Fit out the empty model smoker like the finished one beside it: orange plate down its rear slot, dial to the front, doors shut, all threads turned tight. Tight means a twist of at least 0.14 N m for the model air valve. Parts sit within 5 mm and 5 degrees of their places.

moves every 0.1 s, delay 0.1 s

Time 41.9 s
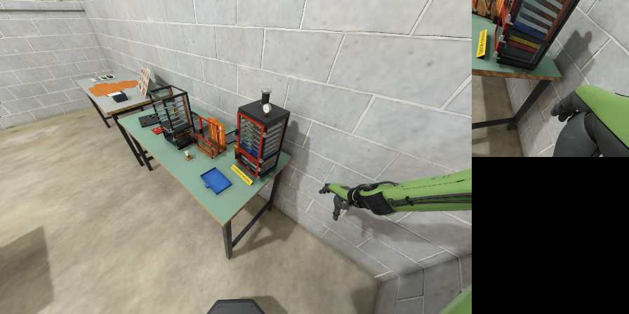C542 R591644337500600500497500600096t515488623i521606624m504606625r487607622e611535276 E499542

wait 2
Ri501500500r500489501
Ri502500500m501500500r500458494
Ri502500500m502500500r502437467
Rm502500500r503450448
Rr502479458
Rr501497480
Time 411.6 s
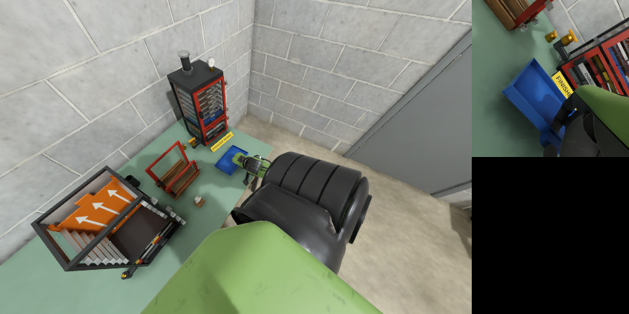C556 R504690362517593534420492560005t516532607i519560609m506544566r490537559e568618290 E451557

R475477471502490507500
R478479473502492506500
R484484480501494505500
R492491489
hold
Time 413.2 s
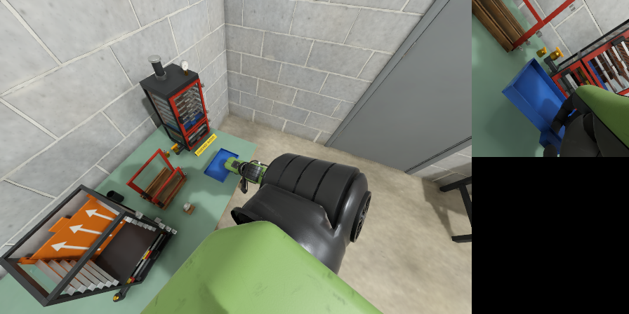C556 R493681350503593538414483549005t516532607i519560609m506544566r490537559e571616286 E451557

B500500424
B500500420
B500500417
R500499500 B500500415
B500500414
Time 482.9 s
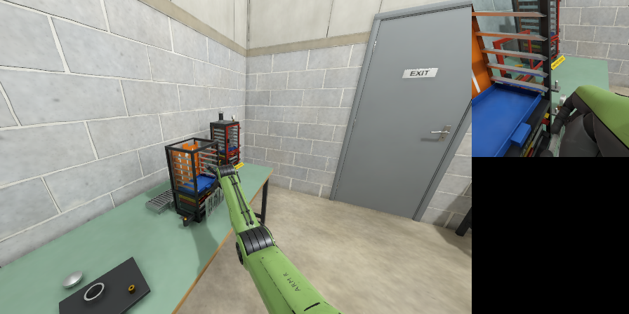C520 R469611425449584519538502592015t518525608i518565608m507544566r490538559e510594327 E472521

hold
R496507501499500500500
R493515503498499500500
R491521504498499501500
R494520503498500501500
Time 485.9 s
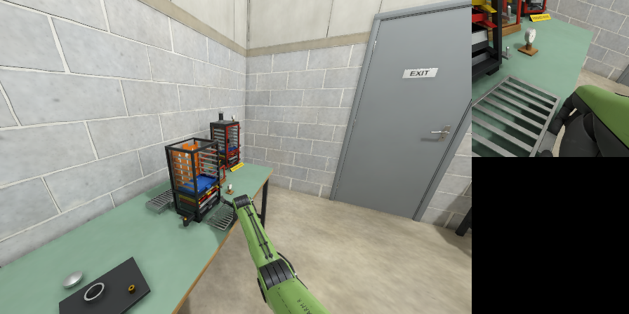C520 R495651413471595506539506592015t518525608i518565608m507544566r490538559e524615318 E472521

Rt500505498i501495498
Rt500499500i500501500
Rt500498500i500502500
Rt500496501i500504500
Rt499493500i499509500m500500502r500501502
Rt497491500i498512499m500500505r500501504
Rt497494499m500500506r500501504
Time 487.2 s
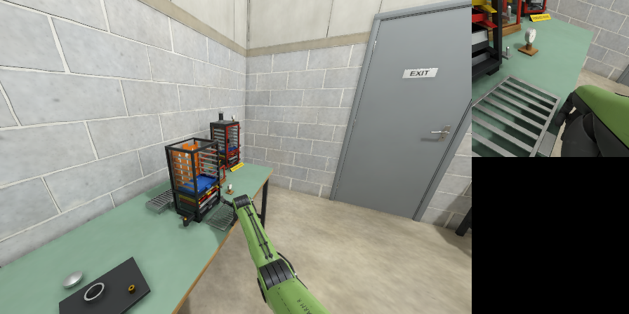C520 R495650413471595506539506592031t516515607i516578607m507544574r490540566e524615318 E472521

hold
R500493500
R500485501
R500477501
R500474500
R500477499500500500500
R500483499
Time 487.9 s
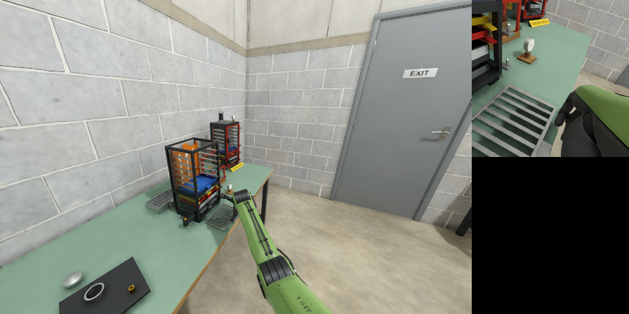C520 R495643414471595506539506592031t516515607i516578607m507544574r490540566e524613320 E472521

R500491500
R500496500
hold
hold
R493499497501499501500
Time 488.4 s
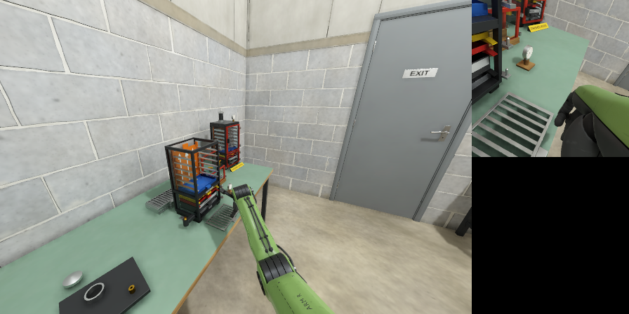C520 R495638413471596506539506592031t516515607i516578607m507544574r490540566e524612320 E472521

R484497494502498502500t500503500i500497500m500500499r500500499
R474495490503496504500t500500501i500499500m499500500r499500500
R468493487505495505500t500503500i500498500r500500499
R466492484505495505500t500500499i500501500m500500501r500500501
R469491484505495505500
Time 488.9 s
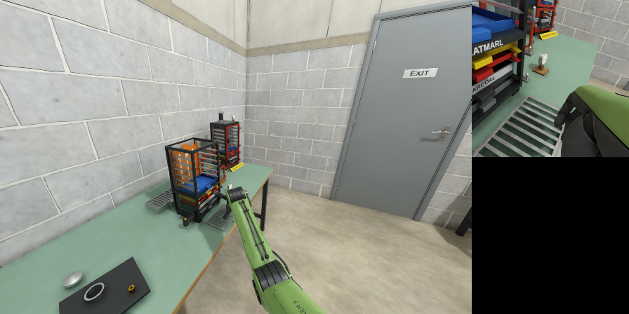C520 R484636409465593510534503594028t516517608i516576607m506544574r490540566e521616317 E472521

R475493487504496504500
R482495490502497504500
R490497495501499502500
hold
hold
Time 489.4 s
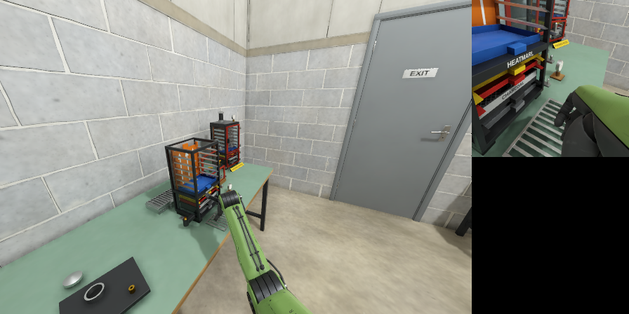C520 R475633404459591512529500596029t516517607i516578607m506544574r490540567e517620313 E472521

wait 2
R500501499
R500505499e500506500
R500513500e500513500
R500518500e500519500
R500517500e500518500
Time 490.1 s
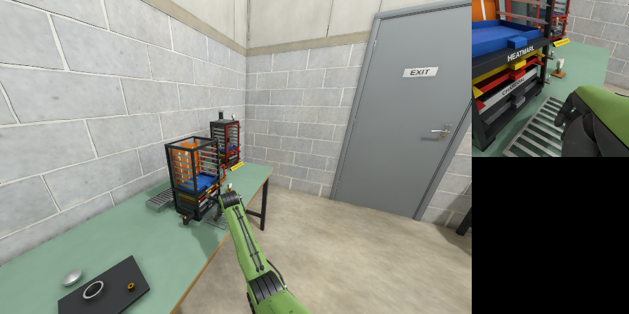C520 R475633404459591512529500596029t516517607i516578607m506544574r490540567e517619313 E472521

R500511500e500512500
hold
hold
hold
B505500498
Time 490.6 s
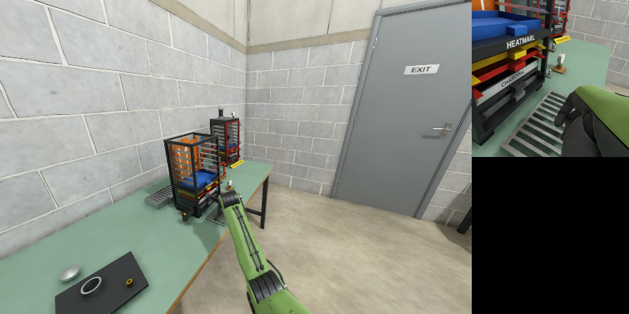C520 R475633404459591512529500596029t516517607i516578607m506544574r490540567e517620313 E472521

B515500495
B525500492
B525500492
B514500493
B502500486
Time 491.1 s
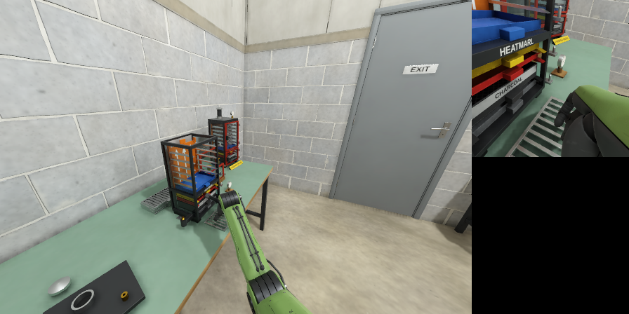C520 R475633403460591512529500596029t516517607i516578607m506544574r490540567e518620311 E472521

B497500472
R502498499 B498500460
B499500461
B500500476
hold
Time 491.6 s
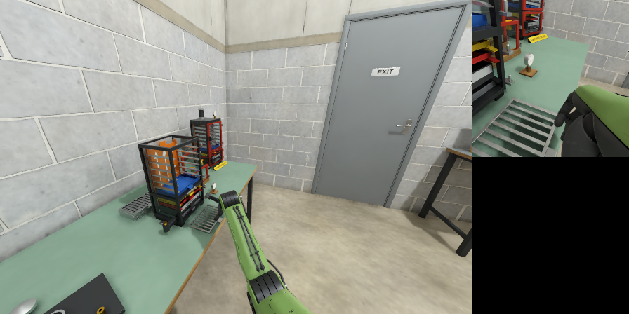C520 R475633404460591512529500596029t516517607i516578607m506544574r490540567e516620313 E472521

R498499499
hold
hold
hold
R499500499501502503500
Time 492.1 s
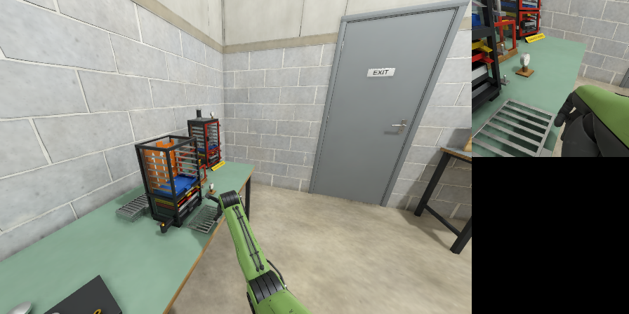C520 R475633404459591512529500596029t516517607i516578607m506544574r490540567e517620313 E472521

R498502499502504506500
R497508499502504506500
R497515500501503504500
R498520501501501503500
R498521501
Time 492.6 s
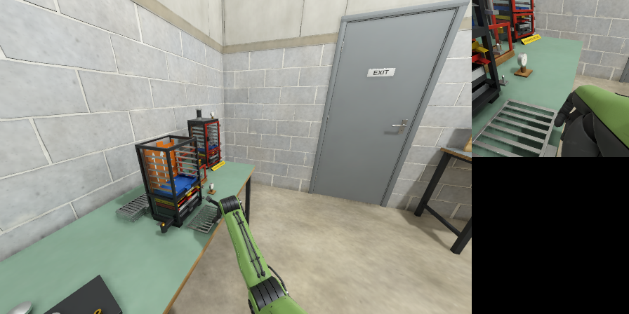C520 R473636404453587516534500594029t516517607i516578607m506544574r490540567e518623311 E472521

R499520500
R499517500500500501500
R500511500
hold
hold
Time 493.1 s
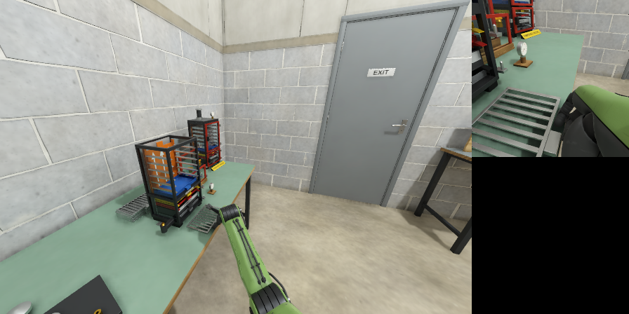C520 R473644404452586517534500594029t516517607i516578607m506544574r490540567e518625308 E472521

R500500499
Rt500504500i500496500
R500500500t501505500i501495500
Ri501495500
Rt501503500i501495500
Ri500495500
Rt500502500i500495500
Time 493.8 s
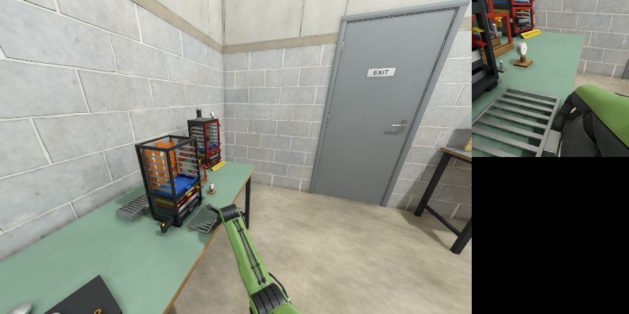C520 R473645404452586517534500594021t517521607i517572608m506544574r490540567e518625308 E472521

Ri500495500
Rt500503500i500501500
Rt501504500i500501500
Rt500502499i500497499r500500499
Rt501508497i502489496m500500497r500500497
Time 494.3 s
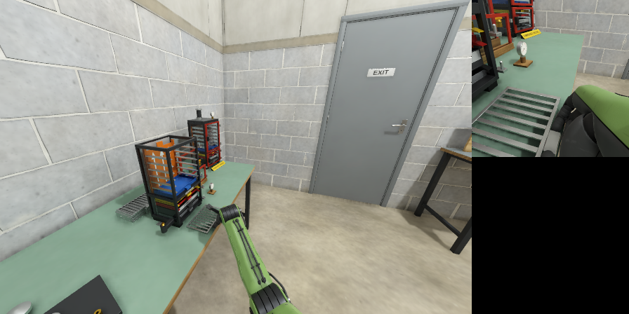C520 R473644404452586517534500594016t517525607i517568608m506544574r490540567e518625308 E472521

Rt501513494i503484493
Rt501516493i503484492m500500497r500500497
Rt501517493i503483492m500500497r500500497
Rm500500497r500500497
Rm500500497r500500497
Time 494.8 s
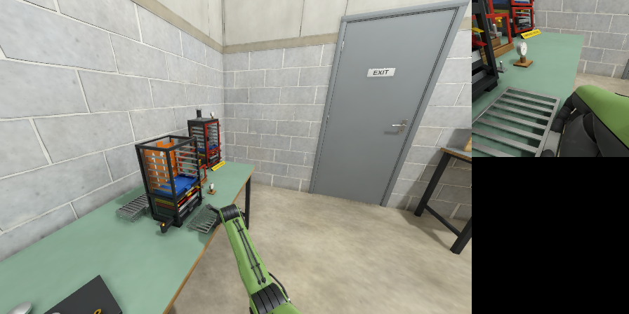C520 R473644404452586517534500594015t517526607i517566608m506544570r490540562e518625308 E472521

Rt501517492m500500497r500501497
hold
Rm500500497r500501497
hold
R500501500m500500497r500501498
hold
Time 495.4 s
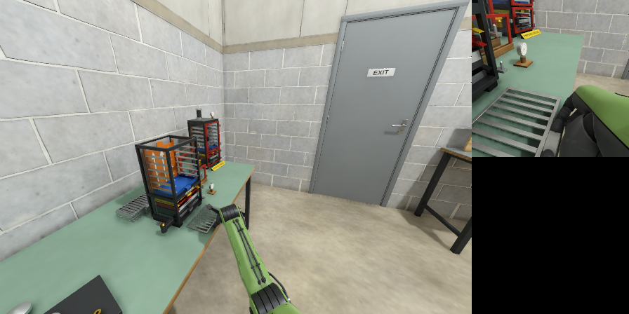C520 R473644404452586517534500594014t517526607i517566608m506544565r490542557e518625308 E472521

hold
Rm500501499r500497501
hold
Rr500497502
Rr500498502
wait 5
R498493501
R497484502500500501500
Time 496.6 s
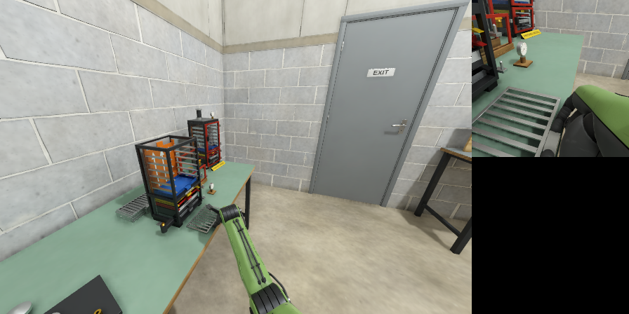C520 R473644404452586517534500594015t517526607i517566608m506545563r490538559e518625308 E472521

R495477503501500501500
R495476502501500501500
R494474502501500501500
R492474502501500502500
R489474503501500503500
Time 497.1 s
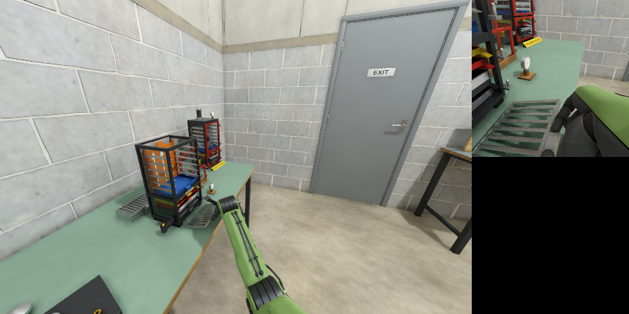C520 R471633405451585518534500594015t517526607i517566608m506545563r490538559e516622311 E472521

R487474504501500504500
R486472505501500504500
R486471504502500504500
R489469503502500503500
R491468503501500502500
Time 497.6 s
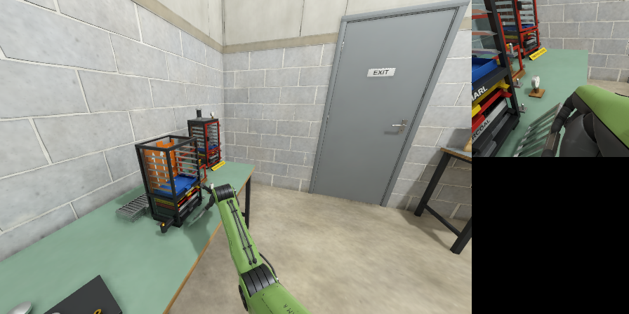C520 R464620407446582520534500594015t517526607i517566608m506545563r490538559e512616315 E472521

R494470502501500502500
R495476501
R498486500
hold
hold
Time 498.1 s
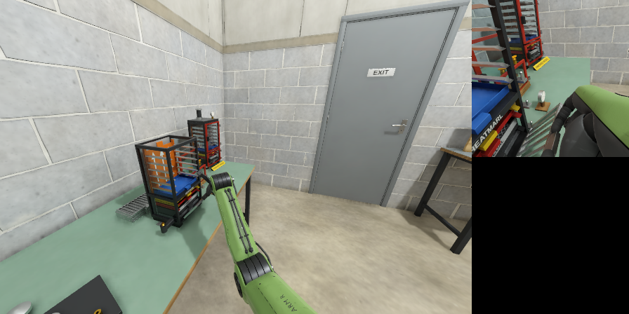C520 R462608408444580520534500594015t517526607i517566608m506545563r490538559e509610318 E472521

R506492502500501500500
R514482504500503499500
R523470507500504498500
R529465507499505498500
R532460507499506498500
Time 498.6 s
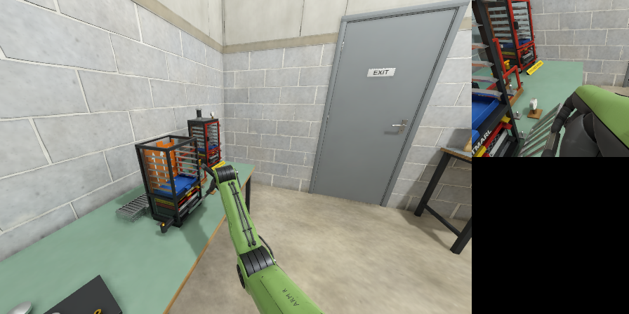C520 R468600411446581523538499593015t517526607i517566608m506545563r490538559e510606321 E472521

R534460505499506498500
R534460503499506498500
R532463501499506499500
R526470500499505499500
R518480499499504500500
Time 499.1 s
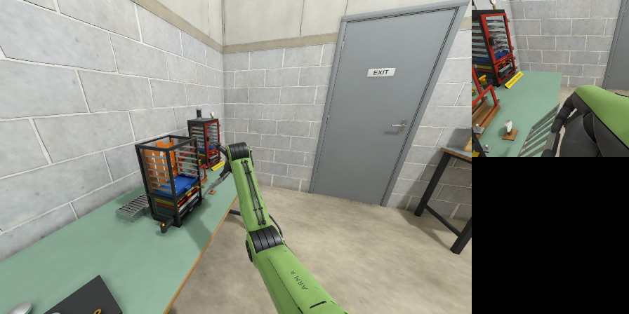C520 R485581413451583527548500588015t517526607i517566608m506545563r490538559e516595329 E472521

R510490499
hold
hold
hold
B497500501
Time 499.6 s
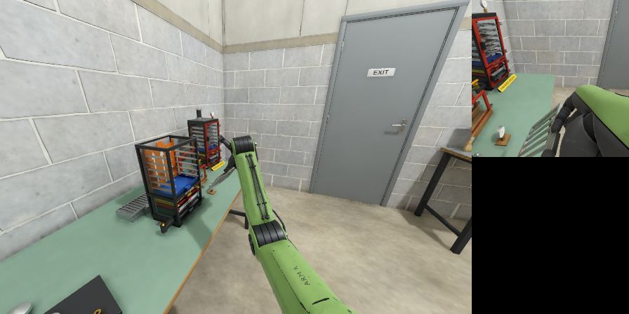C520 R489577413452584527550500587015t517526607i517566608m506545563r490538559e518591330 E472521

B490500505
B485500508
B487500507
B491500508
B490500515
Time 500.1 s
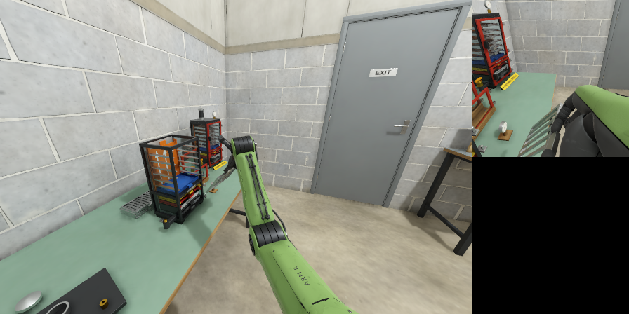C520 R489577413452583528550500587015t517526607i517566608m506545563r490538559e518591331 E472521

B486500522
B488500518
hold
hold
hold
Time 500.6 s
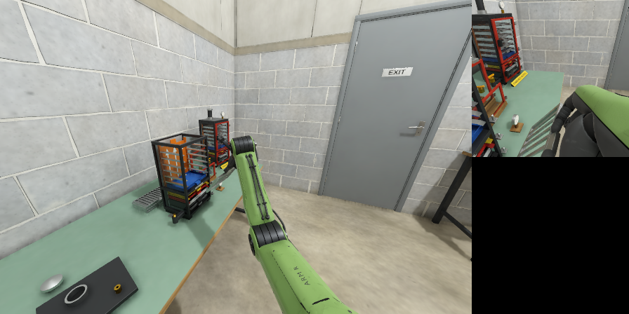C520 R489577413452584528550500587015t517526607i517566608m506545563r490538559e518591331 E472521

hold
hold
hold
hold
R494497502500497499500
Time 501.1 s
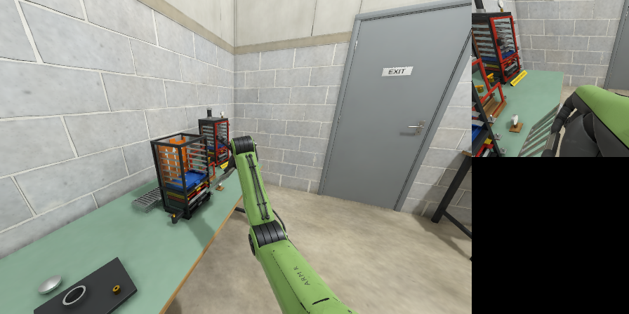C520 R489577413452584527550500587015t517526607i517566608m506545563r490538559e518591330 E472521

R487493504499494498500
R480489506499491497500
R477488506499490496500
R480489504499491497500
R486491502500494498500
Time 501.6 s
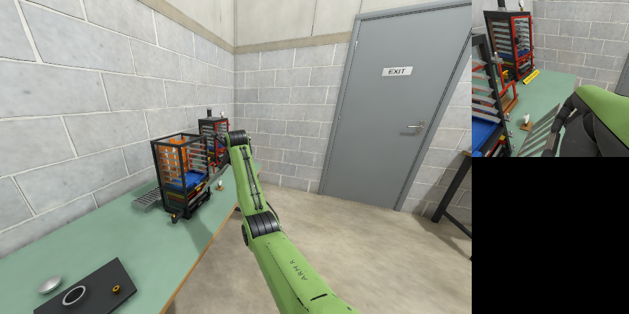C520 R481574415454587520539500592015t517526607i517566608m506545563r490538559e513584331 E472521

R492495501500497499500
hold
R499499500500499500500
hold
hold
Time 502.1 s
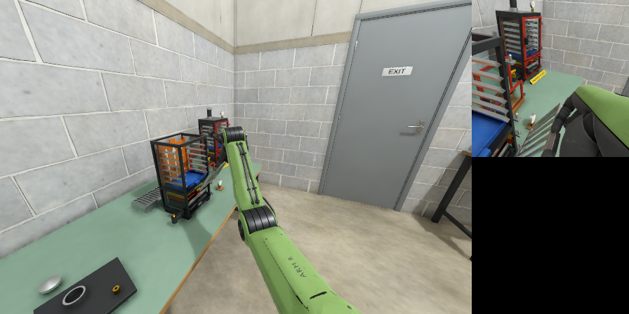C520 R478572415455588518535499594015t517526607i517566608m506545563r490538559e511580332 E472521

hold
hold
hold
R499499499
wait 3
R492498503501500502500
R485498506501500504500
R481498508502500505500
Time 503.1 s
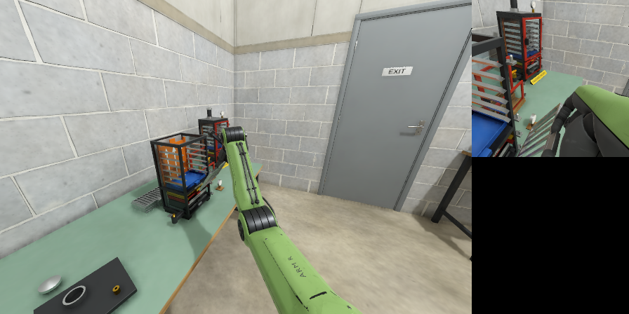C520 R477572415454587518535499594015t517526607i517566608m506545563r490538559e510580332 E472521

R482498507502500505500
R483498507502500504500
R484498506501500504500
R487499505501500503500
R491500504501500502500
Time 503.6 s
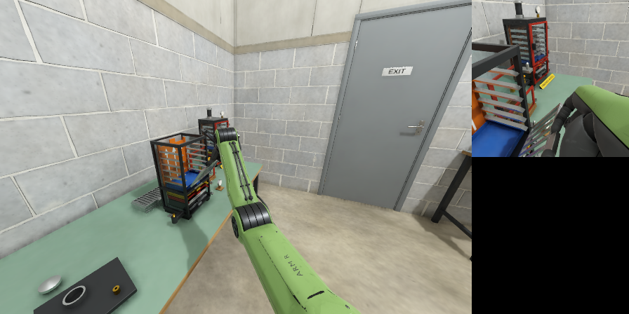C520 R468571419448583520535500594015t517526607i517566608m506545563r490538559e506576331 E472521

R496500503
R499499502
R500499501501501501500
R499500500501501502500
R498501500501501502500
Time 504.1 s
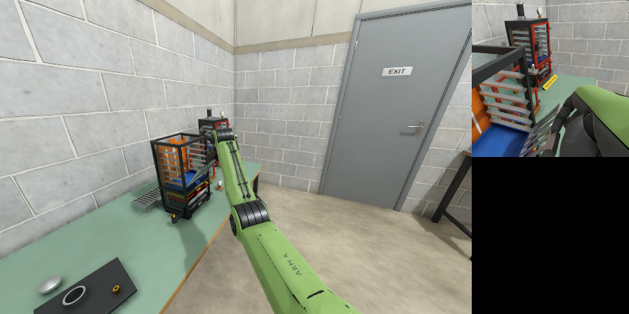C520 R466571421446582521535499594015t517526607i517566608m506545563r490538559e506575331 E472521

R498501500501501502500
R498501499
R498501499500501502500
R498501499501501502500
R498501499501501502500
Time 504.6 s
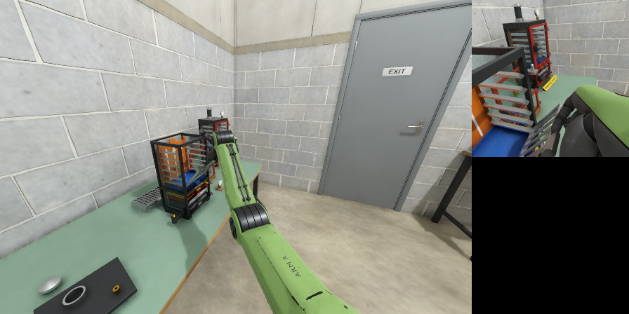C520 R465572421444580522537500593015t517526607i517566608m506545563r490538559e505577330 E472521

R498501499501501502500
R498501499501501503500
R498501499501501502500
R498501499501501502500
R497501499501501502500
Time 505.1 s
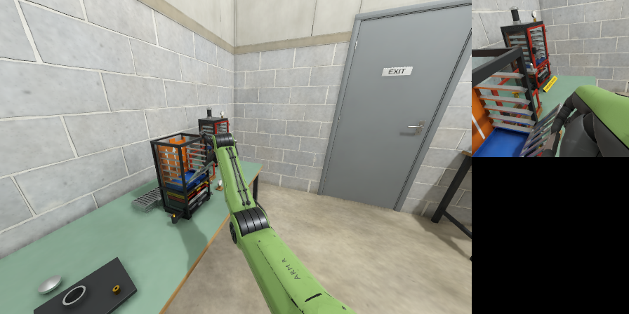C520 R464573421442577525538499592015t517526607i517566608m506545563r490538559e505580330 E472521

R497501500501501502500
R495498501501500502500
R494496502501500502500
R494496502501500502500
R496498501
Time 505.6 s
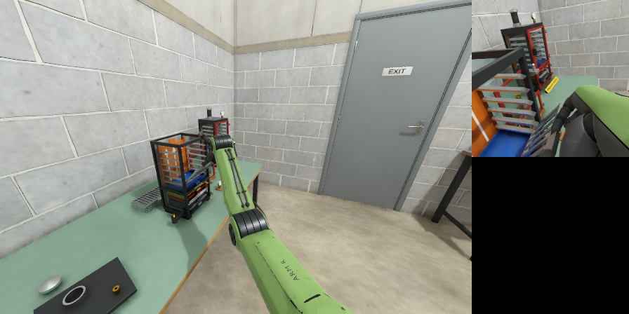C520 R462573421439575527539499592015t517526607i517566608m506545563r490538559e505581329 E472521

R502504498499500500500
R509509496499500498500
R513515494498500496500
R513517494498500496500
R511518495498500496500
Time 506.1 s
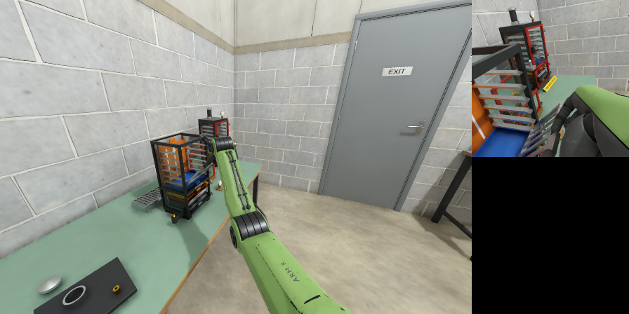C520 R464576420441576526540499592015t517526607i517566608m506545563r490538559e506584329 E472521

R508518496498500497500
R505512498499500498500
R502506499
hold
hold
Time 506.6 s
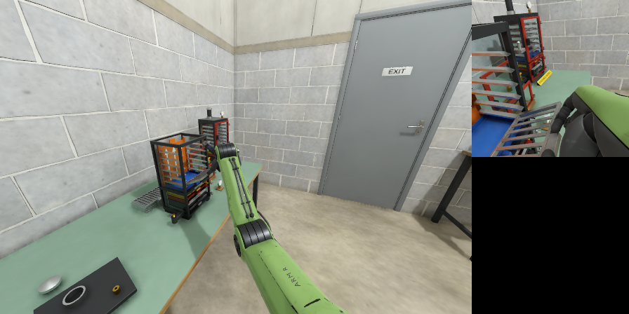C520 R468583418444579525540499592015t517526607i517566608m506545563r490538559e508589328 E472521

hold
R501508500499499499500
R500517500
R497523502
R492521503501500502500
R488516505502500503500
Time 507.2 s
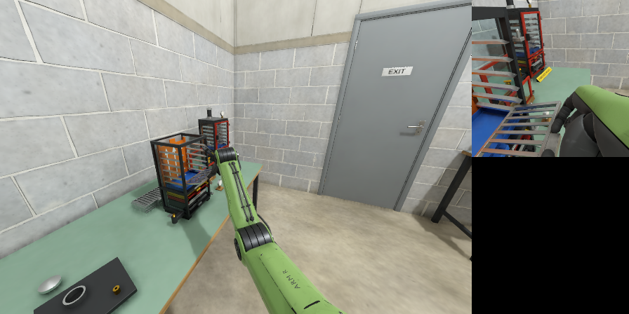C520 R468588419445580524539500592015t517526607i517566608m506545563r490538559e508592328 E472521

R485513506502500504500
R483508508503500505500
R482507508503500506500
R482505507502500506500
R483503507502500505500
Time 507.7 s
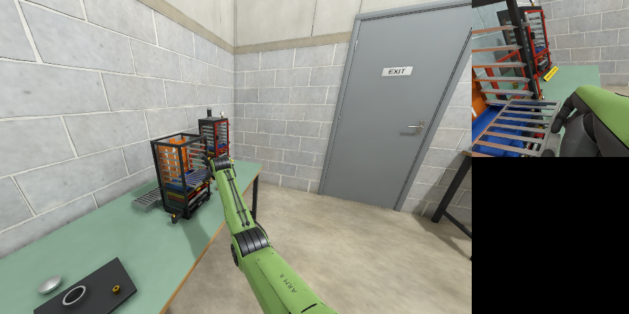C520 R460595422439575527539499592015t517526607i517566608m506545563r490538559e506594326 E472521

R484501507503500505500
R485501507503500505500
R485501506502500505500
R486501506502500505500
R487501505502500505500
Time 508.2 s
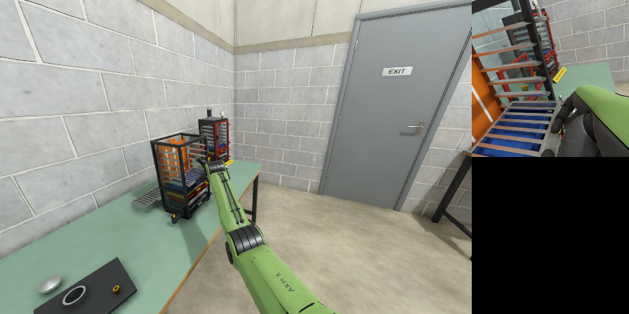C520 R451596426433568529539499592015t517526607i517566608m506545563r490538559e502591326 E472521

R487501505502500505500
R487501505502500504500
R489501505502500504500
R493501503
hold
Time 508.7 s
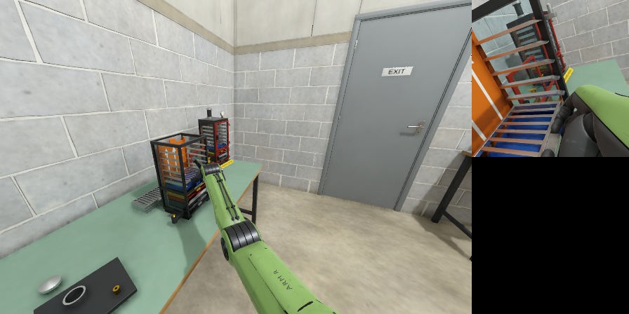C520 R444596429428561532539499592015t517526607i517566608m506545563r490538559e500588326 E472521

hold
Rt501513495i503486494
Rt500504498i501495498
Rt500499500i500501500
Rt499498500i499502500
Rt499496501i499504500
Rt499495500i499505500
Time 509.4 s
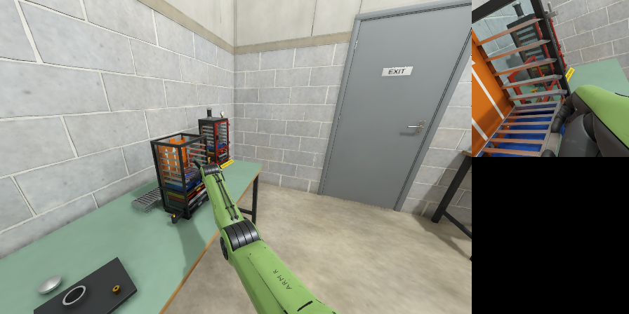C520 R444596429427561532539499592017t517525607i518568609m506545563r490538559e500588326 E472521

Rt499493500i499509499m500499505r500501503
Ri499506499m500499506r500501504
Rm500500506r500501505
Rm500500506r500501504
Rm500500505r500501503
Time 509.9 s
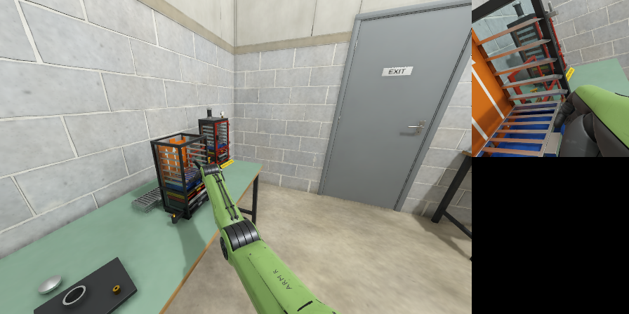C520 R444596429427561532539499592028t516517607i516576608m506544569r490539564e500588326 E472521

Rm500500504
hold
hold
R505500499
R510500497500501499500
R514500494500502499500
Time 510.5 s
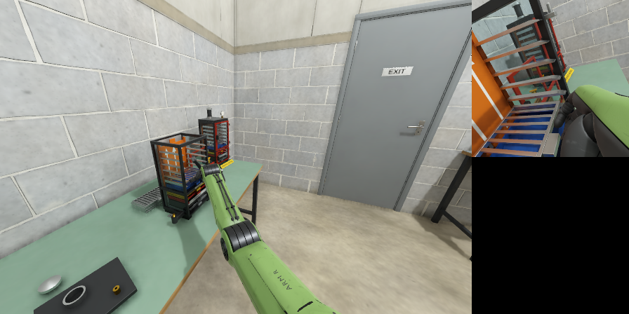C520 R445596429427561532540499592028t516517607i516576608m506544574r490540566e500588326 E472521

R516498492
R519496491501502499500
R521493490501503499500
R520493491
R515494492500502499500
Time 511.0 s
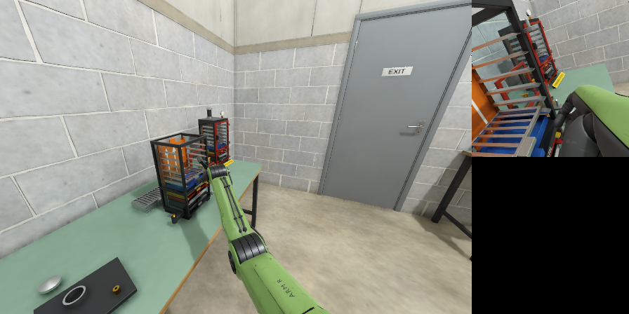C520 R455594425430561536543497590028t516517607i516576608m506544574r490540566e505598324 E472521

R507497496
R502499498
R500500500
hold
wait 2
E492503
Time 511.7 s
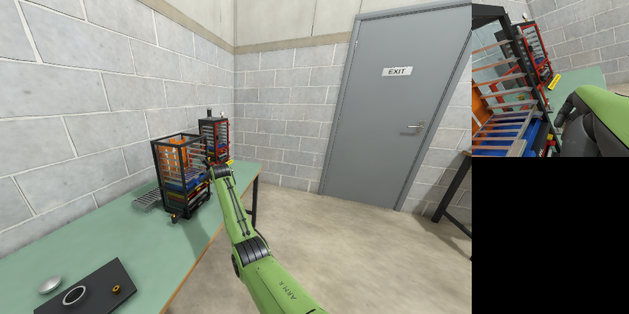C520 R458593423431562536544497590028t516517607i516576608m506544574r490540566e507600323 E472521

E468509
E435518
E403527
E385532
E386531
